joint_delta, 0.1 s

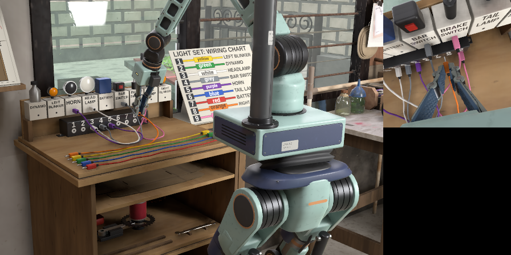R joints -16 36 4 108 -29 12 36, 595 176 90, 42 8 -90, 17 -99 0, 12. Torso joints 362. Camera -1146 883 530, 85 -45 -26, -46 -89 1

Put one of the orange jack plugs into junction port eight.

R490534474497494463507488
